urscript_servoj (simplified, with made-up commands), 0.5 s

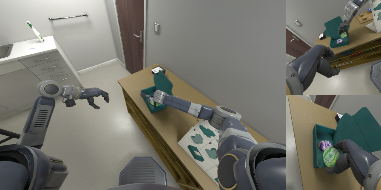R joints 31 58 -96 85 22 -71 77, 549 -106 930, -1 0 -100, 98 -19 -1, 76, tips 15 2 124, 22 94 125, 4 94 125, -12 88 122, -28 90 109. L joints 76 51 -66 108 82 -86 -23, 421 232 1096, -6 -18 -98, -70 71 -9, 45, tips 15 -17 125, 21 -77 125, 4 -77 125, -12 -77 122, -28 -80 109. Torso joints 705. Base. Head -1 51. Camera 110 0 1561, 63 -1 -78, -1 -100 0
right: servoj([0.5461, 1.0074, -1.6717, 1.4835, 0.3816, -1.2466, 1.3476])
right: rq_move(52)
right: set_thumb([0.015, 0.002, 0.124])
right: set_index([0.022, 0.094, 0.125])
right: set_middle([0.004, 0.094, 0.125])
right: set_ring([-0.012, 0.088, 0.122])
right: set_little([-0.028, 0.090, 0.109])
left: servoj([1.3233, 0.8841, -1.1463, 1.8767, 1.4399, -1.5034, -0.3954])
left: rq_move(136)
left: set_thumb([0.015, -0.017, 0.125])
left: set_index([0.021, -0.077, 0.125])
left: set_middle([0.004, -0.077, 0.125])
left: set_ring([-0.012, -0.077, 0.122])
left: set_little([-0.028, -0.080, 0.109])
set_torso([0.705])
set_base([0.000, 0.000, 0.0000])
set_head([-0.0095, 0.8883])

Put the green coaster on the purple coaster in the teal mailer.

right: servoj([0.3832, 1.0954, -1.6164, 0.9978, 0.6984, -0.7707, 0.8323])
right: rq_move(91)
right: set_thumb([0.016, 0.021, 0.124])
right: set_index([0.020, 0.082, 0.126])
right: set_middle([0.004, 0.088, 0.125])
left: servoj([1.3264, 0.8824, -1.1472, 1.8804, 1.4396, -1.5043, -0.3952])
left: set_thumb([0.015, -0.017, 0.124])
left: set_middle([0.004, -0.077, 0.126])
left: set_little([-0.028, -0.079, 0.109])
